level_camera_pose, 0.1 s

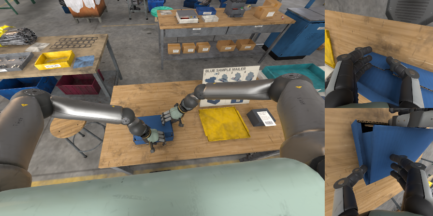R 37 690 360, -49 87 -6, -85 -50 -17, 55, tips 0 -37 144, 23 34 146, 0 36 147, -23 36 147. L -22 716 232, 41 91 0, -90 40 -20, 33, tips 0 27 145, 23 -24 146, 0 -24 147, -23 -24 147. Base. Head -6 56. Camera 1584, 0 83 56, 100 0 0
R509673340451587494415450483055t500500500i500500500m500500500r500500500 L494679308541591500410540480033t500500500i500500500m500500500r500500500 B500500500 E500500

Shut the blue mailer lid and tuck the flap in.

R510675340450586494415450482074t500481502i500501500 L494679308540591500410540480034r500498501
